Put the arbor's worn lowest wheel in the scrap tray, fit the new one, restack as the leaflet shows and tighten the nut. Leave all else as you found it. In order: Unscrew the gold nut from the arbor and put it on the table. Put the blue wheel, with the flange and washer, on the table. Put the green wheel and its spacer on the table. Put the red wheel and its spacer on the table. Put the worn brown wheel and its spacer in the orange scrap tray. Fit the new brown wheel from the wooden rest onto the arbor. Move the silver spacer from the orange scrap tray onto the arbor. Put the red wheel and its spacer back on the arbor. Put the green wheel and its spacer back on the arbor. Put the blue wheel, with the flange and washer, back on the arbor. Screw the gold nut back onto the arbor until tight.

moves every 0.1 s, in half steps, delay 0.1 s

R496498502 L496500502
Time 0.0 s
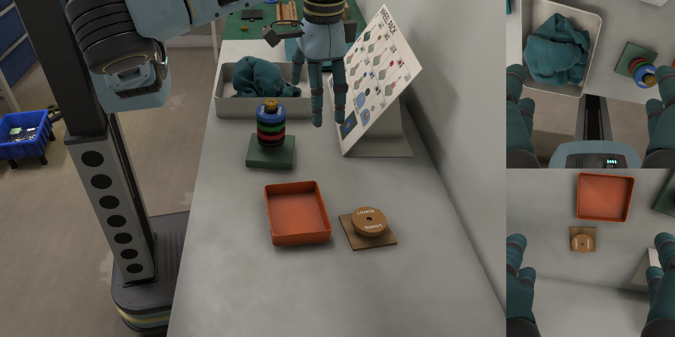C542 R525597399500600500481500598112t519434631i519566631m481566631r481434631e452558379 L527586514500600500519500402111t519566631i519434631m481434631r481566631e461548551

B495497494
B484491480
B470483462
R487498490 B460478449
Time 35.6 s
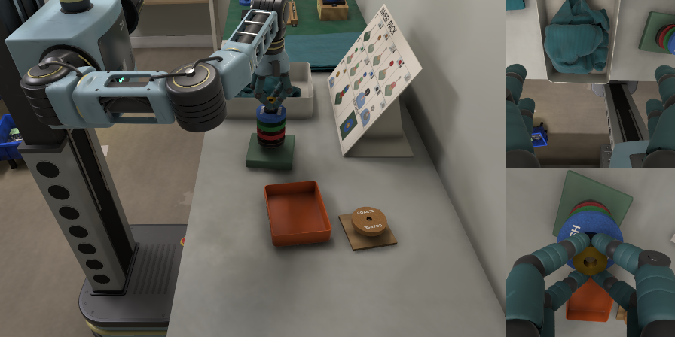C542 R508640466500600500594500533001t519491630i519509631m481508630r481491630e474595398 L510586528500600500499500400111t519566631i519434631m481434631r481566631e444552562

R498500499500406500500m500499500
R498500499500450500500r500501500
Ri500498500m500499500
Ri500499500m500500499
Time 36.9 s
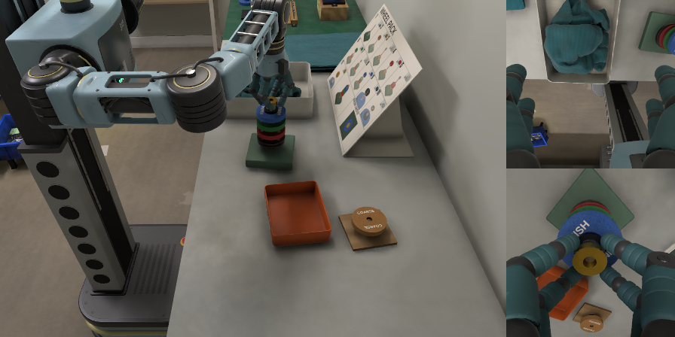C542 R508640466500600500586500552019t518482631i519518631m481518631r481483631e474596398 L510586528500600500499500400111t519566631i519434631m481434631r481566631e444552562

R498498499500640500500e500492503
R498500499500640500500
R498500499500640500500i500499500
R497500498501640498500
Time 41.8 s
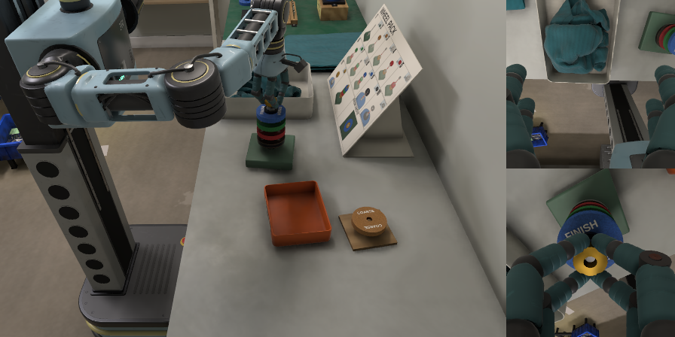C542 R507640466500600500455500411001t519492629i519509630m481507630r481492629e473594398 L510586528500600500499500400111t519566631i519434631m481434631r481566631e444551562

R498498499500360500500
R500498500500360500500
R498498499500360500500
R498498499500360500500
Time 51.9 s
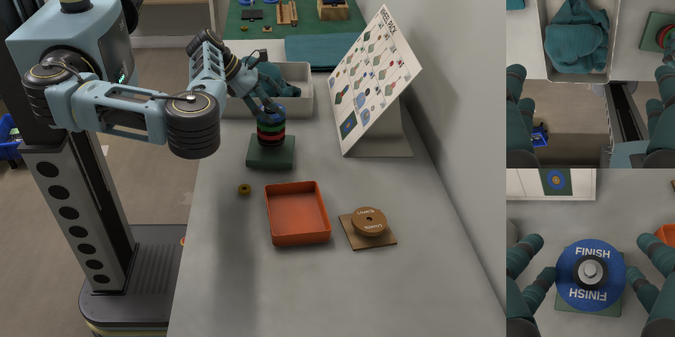C542 R509644466571571499498500400083t519450631i519550631m481542632r481458632e472604390 L510586528500600500499500400111t519566631i519434631m481434631r481566631e444552562

hold
Rr500510500
R498500499
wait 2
R498480499
R498456499
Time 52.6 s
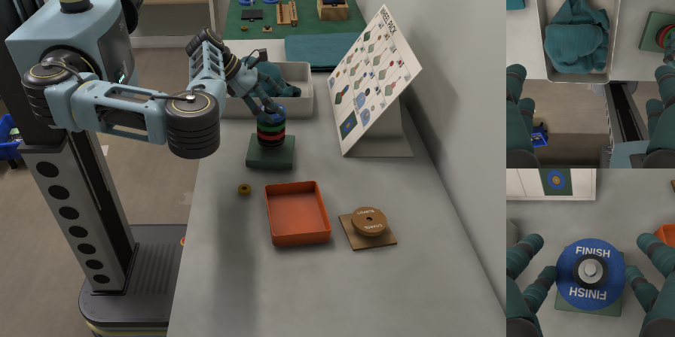C542 R509644466571571499498500400083t519450631i519550631m481542633r481458633e472604390 L510586528500600500499500400111t519566631i519434631m481434631r481566631e444552562

R498432499
R498422499
R508432493
R520448487
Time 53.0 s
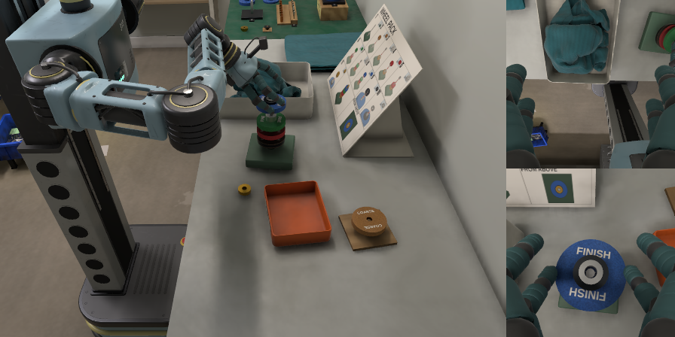C542 R509635466571571499498500400083t519450631i519550631m481542633r481458633e472600390 L510586528500600500499500400111t519566631i519434631m481434631r481566631e444552562

R540476478
R556498470
R565518464
R566530463
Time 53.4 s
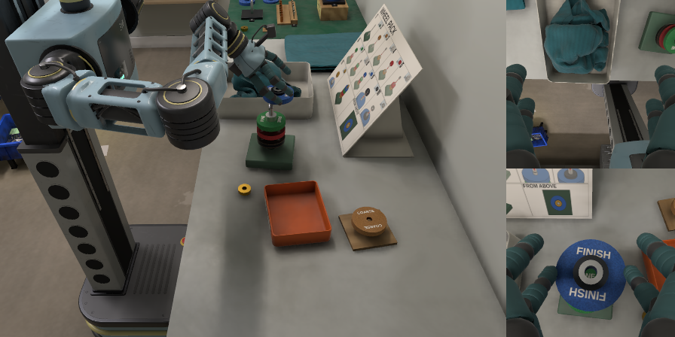C542 R515629463571571498498500400083t519450631i519550631m481542633r481458633e471598388 L510586528500600500499500400111t519566631i519434631m481434631r481566631e444552562

R566536463
R565540464
R562544465
R562546465
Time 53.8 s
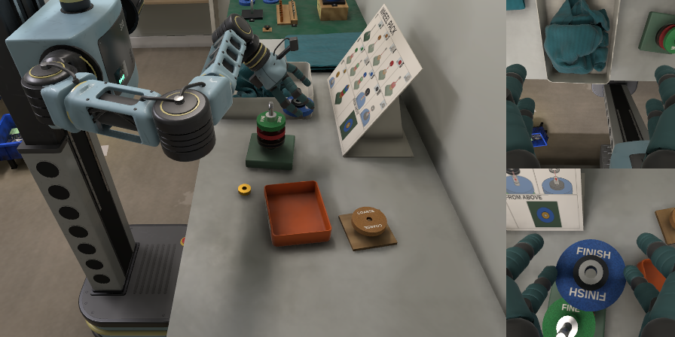C542 R527635457570571498498500400083t519450631i519550631m481542633r481458633e469600384 L510586528500600500499500400111t519566631i519434631m481434631r481566631e444552562

R561548466
R561550466
R558550467
R558550467
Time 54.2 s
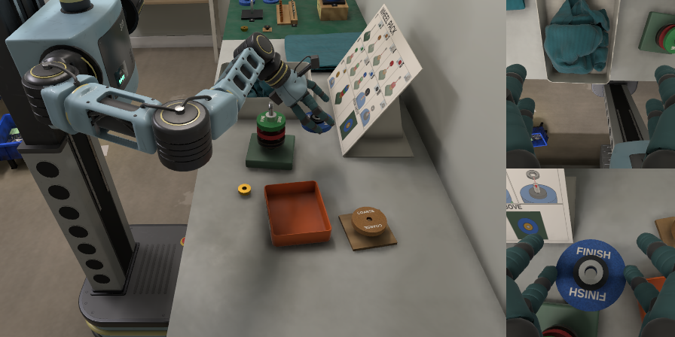C542 R538643452571571498498500400083t519450631i519550631m481542633r481458633e468604382 L510586528500600500499500400111t519566631i519434631m481434631r481566631e444552562

R557550468
R557552468
R556554470
R556556470
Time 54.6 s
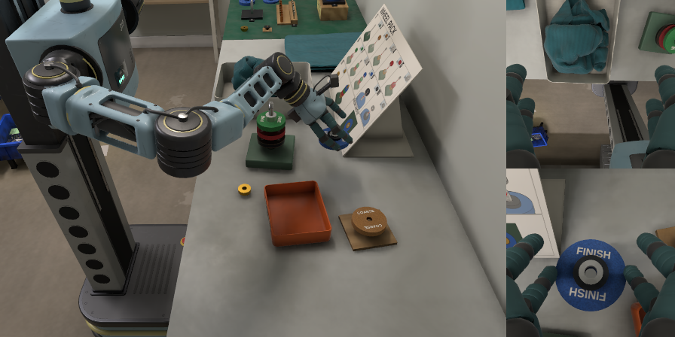C542 R549652446571571498498500400083t519450631i519550631m481542633r481458633e468608383 L510586528500600500499500400111t519566631i519434631m481434631r481566631e444552562

R553556470
R553558470
R551560473
R548560474
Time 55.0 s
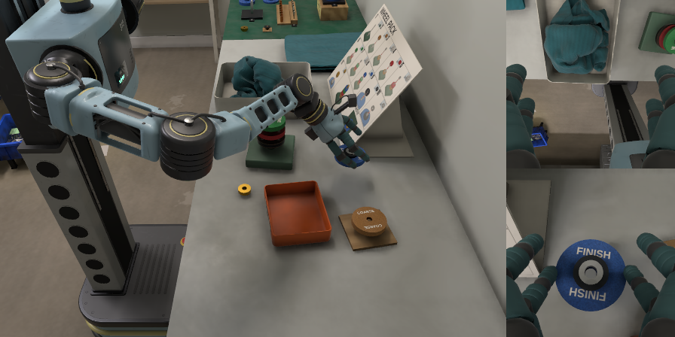C542 R559662441570571498498500400083t519450631i519550631m481542633r481458633e469612386 L510586528500600500499500400111t519566631i519434631m481434631r481566631e444552562

R540562478
R529560482
R516552489
R506538495
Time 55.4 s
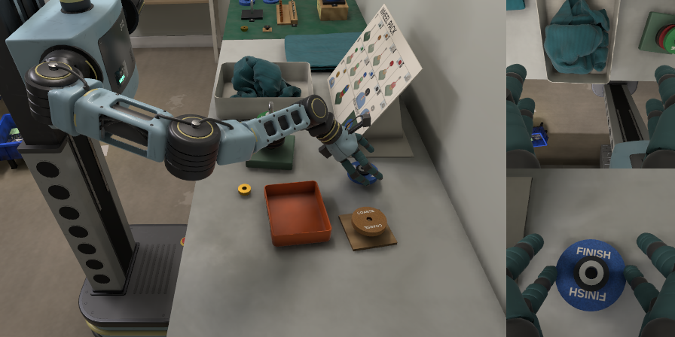C542 R567672437571571498498500400083t519450631i519550631m481542633r481458633e470616390 L510586528500600500499500400111t519566631i519434631m481434631r481566631e444552562

hold
R497508500
hold
hold
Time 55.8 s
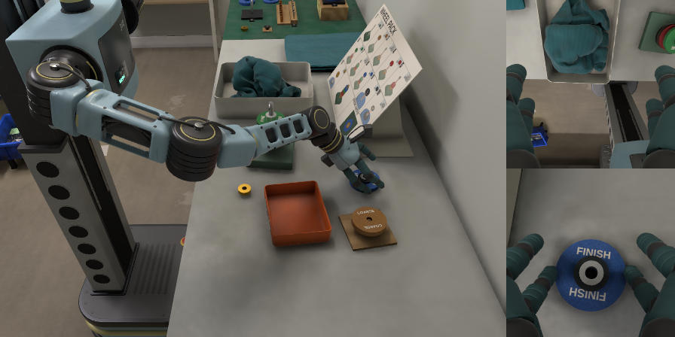C542 R568677437571571499498500400083t519450631i519550631m481542633r481458633e470618392 L510586528500600500499500400111t519566631i519434631m481434631r481566631e444552562

hold
Rm500495500r500505500
Rm500501500r500501500
R498496499t500498500i500502500m500502500r500498500
Ri500503500m500502500r500498500
Rt500498500
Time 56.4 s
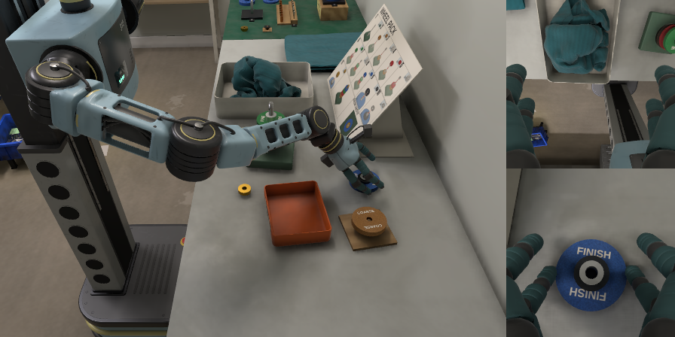C542 R568677437571571499498500400085t519449631i519550631m481544633r481457633e470619392 L510586528500600500499500400111t519566631i519434631m481434631r481566631e444552562

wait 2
Ri500501500m500504499r500496499
Rm500506499r500494499
Rm500507498r500493498
hold
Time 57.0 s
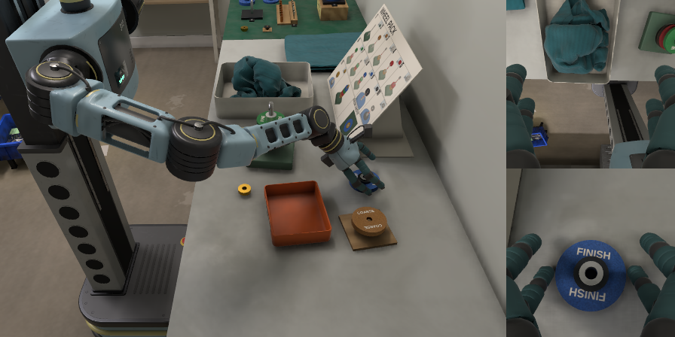C542 R568677437571571499498500400088t519448631i519553631m481547633r481453633e470618392 L510586528500600500499500400111t519566631i519434631m481434631r481566631e444552562

Rr500496499
R497496500i500499500r500498499
R497486500t500508501i500487501m500489501r500511501
R494472501t500503500i500497500m500498500r500502500
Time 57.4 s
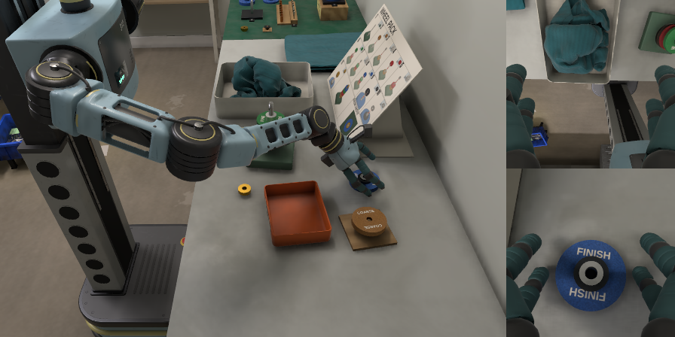C542 R568677437571571499498500400088t519448631i519552631m481551631r481448631e470618392 L510586528500600500499500400111t519566631i519434631m481434631r481566631e444552562

R482456507t500511500i500483500m500484500r500516500
R466444514t500498499i500503499m500504499r500497499
R442434529
R424426537i500508500
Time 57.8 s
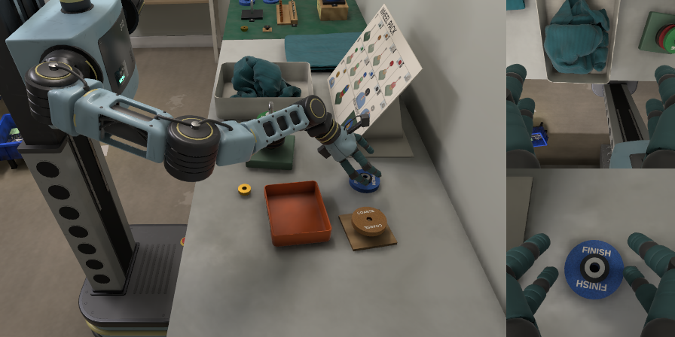C542 R565670438571570499498500400072t519454631i519543631m481543632r481457632e469616389 L510586528500600500499500400111t519566631i519434631m481434631r481566631e444552562

R409422546
R402422548r500498500e496464476
R400424552i500501500
R398428550
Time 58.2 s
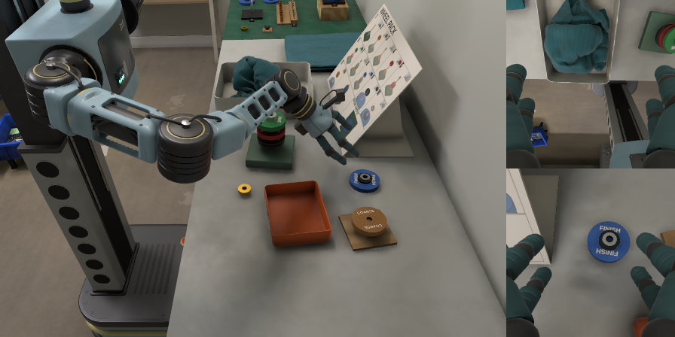C542 R550657446571570499498500400082t519451631i519549631m481550631r481451631e468611383 L510586528500600500499500400111t519566631i519434631m481434631r481566631e444552562

R397430552
R397430552
R394432552
R393434554
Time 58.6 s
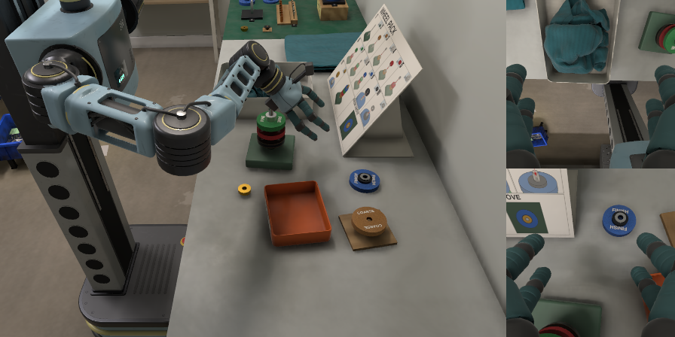C542 R533645454571570499498500400083t519451631i519550631m481550631r481451631e468606382 L510586528500600500499500400111t519566631i519434631m481434631r481566631e444551562

R396440553
R402444548
R418458541
R438468531
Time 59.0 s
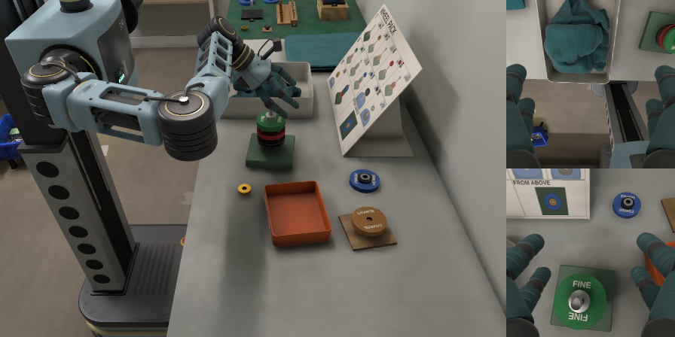C542 R515635463571570499498500400083t519451631i519550631m481550631r481451631e470602387 L510586528500600500499500400111t519566631i519434631m481434631r481566631e444551562

R464484518
R482492507
hold
hold
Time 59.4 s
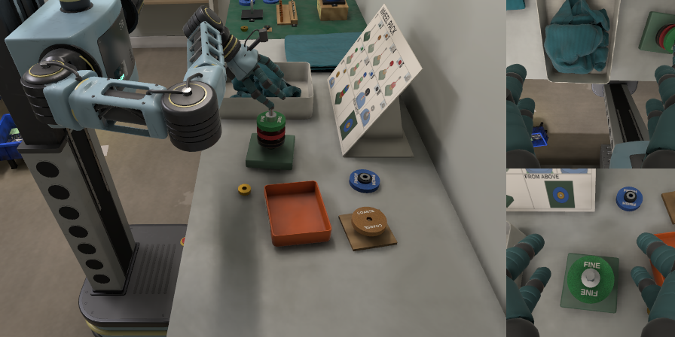C542 R510632466571570498498500400083t519451631i519550631m481550631r481451631e472600391 L510586528500600500499500400111t519566631i519434631m481434631r481566631e444551562

R497498500
hold
R497510500
R498530499
R497556498
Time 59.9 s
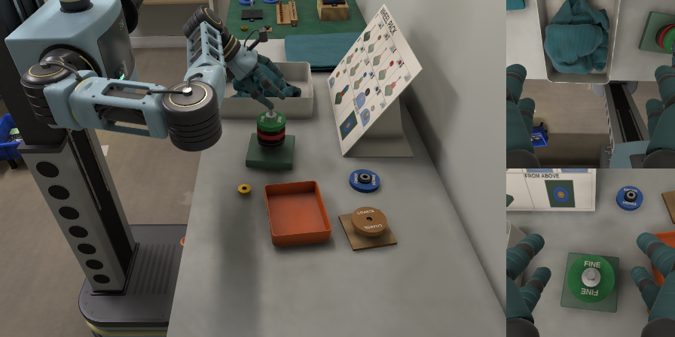C542 R509633466571571498498500400083t519451631i519550631m481550631r481451631e472600391 L510586528500600500499500400111t519566631i519434631m481434631r481566631e444551562

R497580498
R497586498
R497576500
R497550500
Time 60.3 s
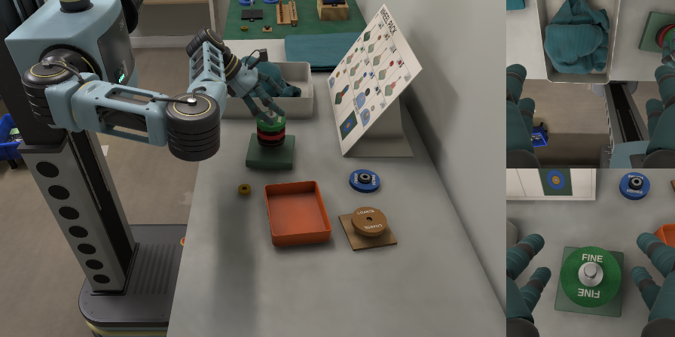C542 R510645466571570498498500400083t519451631i519550631m481550631r481451631e472605391 L510586528500600500499500400111t519566631i519434631m481434631r481566631e444551562

R497526500
hold
hold
hold
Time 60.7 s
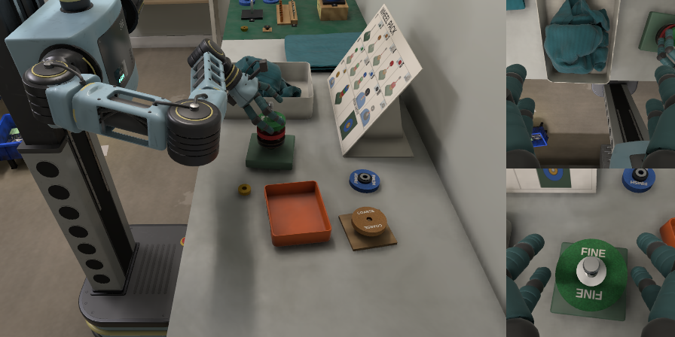C542 R509650466571571498498500400083t519451631i519550631m481550631r481451631e471608391 L510586528500600500499500400111t519566631i519434631m481434631r481566631e444551562

Rm500492500r500508500
Rm500483501r500517501
Rm500487502r500513502
Rm500489502r500511502
Rm500489501r500511501
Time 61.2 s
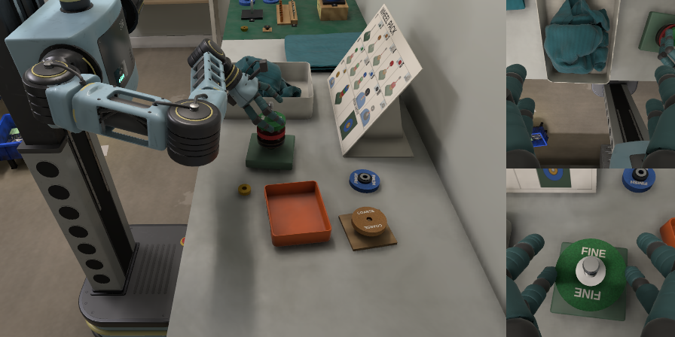C542 R509650466571571499498500400083t519451631i519550631m481542632r481458633e471608391 L510586528500600500499500400111t519566631i519434631m481434631r481566631e444551562

Rm500487501r500513501
hold
Rr500512500
Rm500488500
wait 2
R498480499
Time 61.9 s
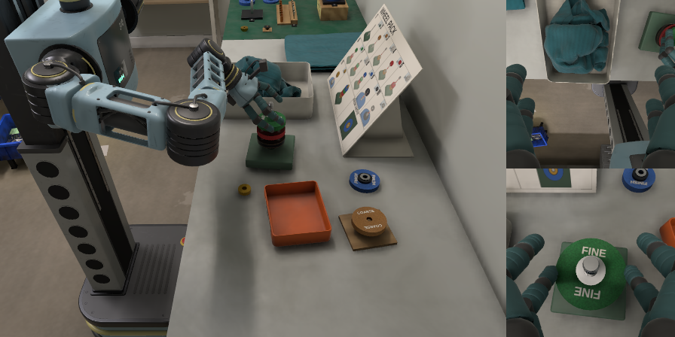C542 R509650466571571499498500400083t519451631i519550631m481542633r481459634e471608391 L510586528500600500499500400111t519566631i519434631m481434631r481566631e444551562

R498460499
R498434499
R498420499500500500500
R498414499
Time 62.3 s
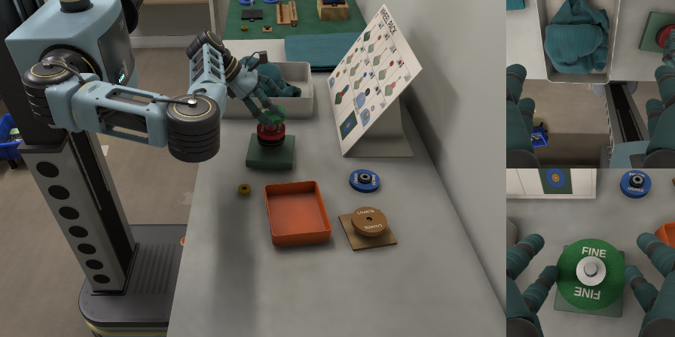C542 R509643466571571499498500400083t519451631i519550631m481542634r481459634e471606391 L510586528500600500499500400111t519566631i519434631m481434631r481566631e444551562

R501420498
R513438493500496500500
R531458486500490500500
R553482477500482500500
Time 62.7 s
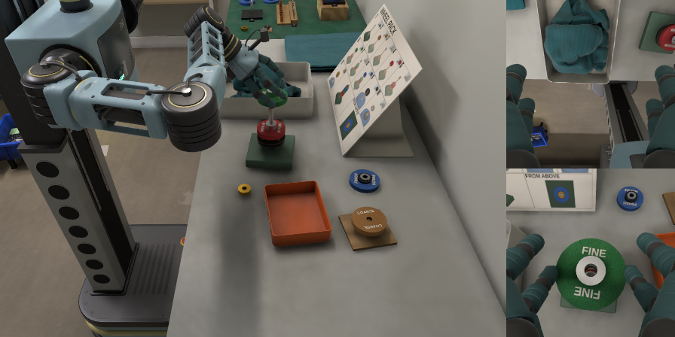C542 R511631466570571500499500400083t519451631i519550631m481542634r481459634e472600390 L510586528500600500499500400111t519566631i519434631m481434631r481566631e444551562

R569502470501476498500
R577520466501474498500
R577532466501474498500
R573544468500476500500
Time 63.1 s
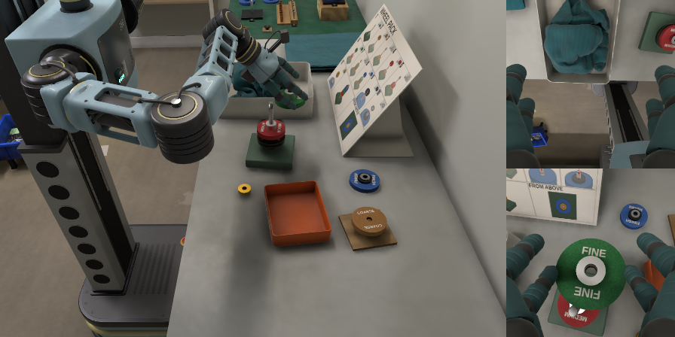C542 R522632461570571509512500401083t519451631i519550631m481542634r481459634e469600383 L510586528500600500499500400111t519566631i519434631m481434631r481566631e444551562

R569554470500476500500
R561564474501478498500
R554572476501480498500
R547578478501484498500
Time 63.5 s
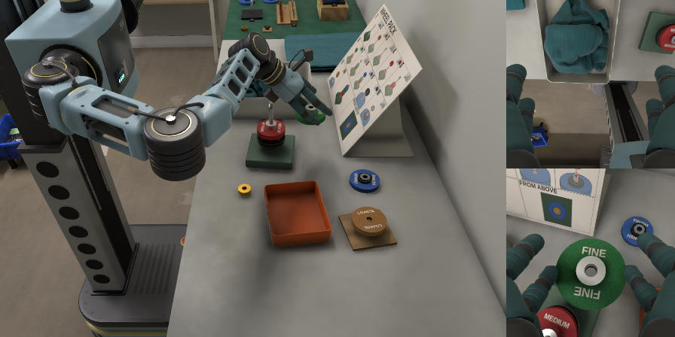C542 R534641457568571518526500403083t519451631i519550631m481542634r481459634e466604378 L510586528500600500499500400111t519566631i519434631m481434631r481566631e444551562

R540582481501486498500
R532586484501488498500
R524590488500490497500
R517592491498492499500
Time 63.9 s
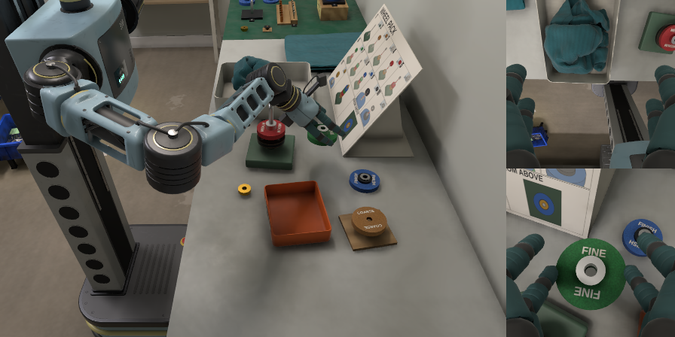C542 R542655454566571524533500406083t519451631i519550631m481542634r481459634e464610376 L510586528500600500499500400111t519566631i519434631m481434631r481566631e444551562

R512592494
R505588496500496500500
R501580498e499530512
R498562499
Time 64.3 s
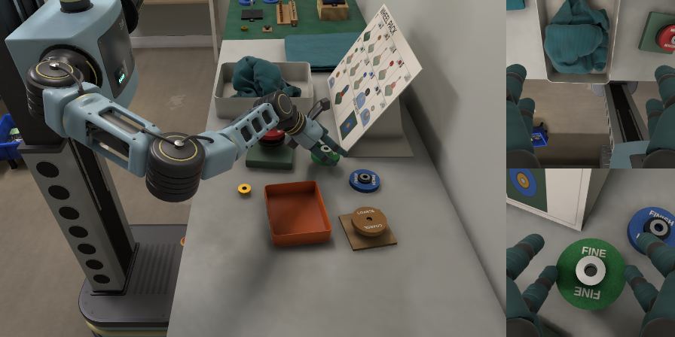C542 R544670453566571526536500407083t519451631i519550631m481542634r481459634e464617378 L510586528500600500499500400111t519566631i519434631m481434631r481566631e444551562

R496542499
hold
R496508499
hold
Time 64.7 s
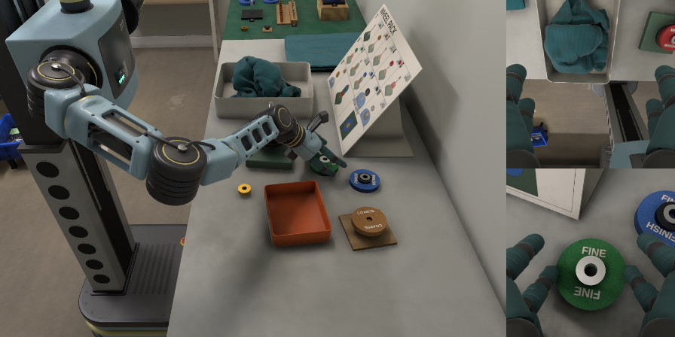C542 R544677453566571526537500407083t519451631i519550631m481542634r481459634e463620379 L510586528500600500499500400111t519566631i519434631m481434631r481566631e444552562

hold
hold
Rm500494500r500506500
Rm500501500r500501500
Rt500498500i500502500m500502500r500498500
Rt500497500m500502500r500498500
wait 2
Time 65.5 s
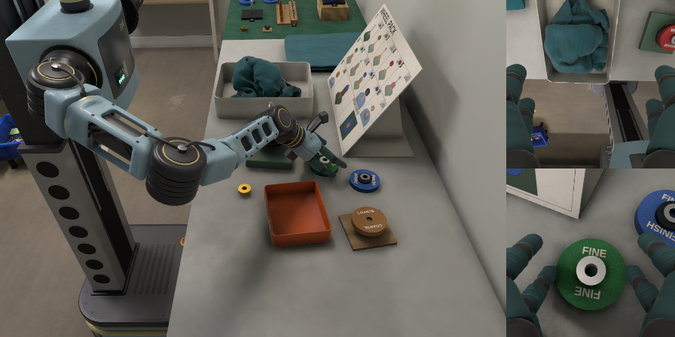C542 R544677453566571526537500407087t519448631i519551631m481544633r481457634e463620379 L510586528500600500499500400111t519566631i519434631m481434631r481566631e444552562

Rr500501500
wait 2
R497484500t500504500i500496500m500504498r500495498
R497466500t500513501i500483501m500491499r500508499
R492436504500502500500t500506501i500493501m500500499r500499499
R482410507500506500500t500499500i500502499m500505498r500494498
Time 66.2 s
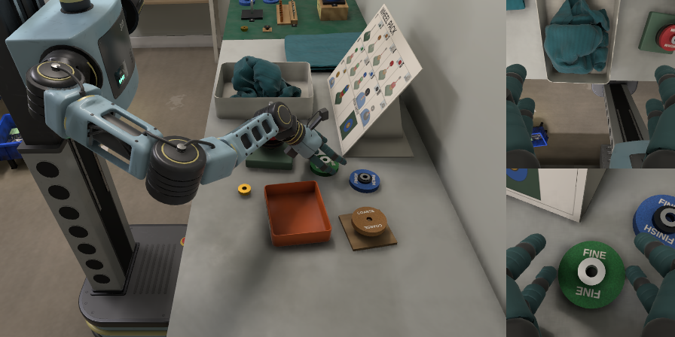C542 R544674453566571526537500407073t519455631i519544632m481542633r481458633e463619379 L510586528500600500499500400111t519566631i519434631m481434631r481566631e444552562

R466390512500512500500i500508499
R451384518500516500500
R436386524500520500500t500498500
R424392530500524500500m500501500r500499500
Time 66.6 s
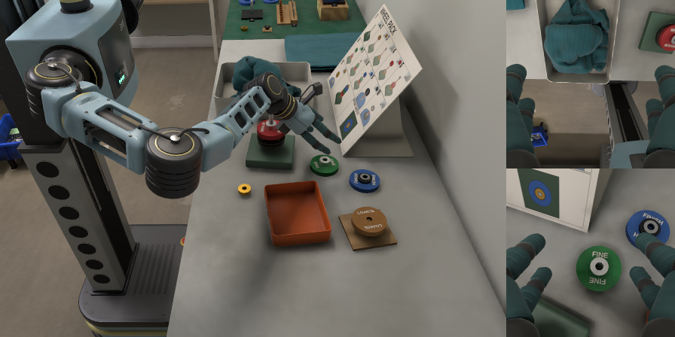C542 R538656455567571522530500405081t519451631i519549631m481549631r481451631e464613377 L510586528500600500499500400111t519566631i519434631m481434631r481566631e444552562

R413400534500528500500e522458530
R406408536500530500500
R402420538499532502500
R402434538499532502500
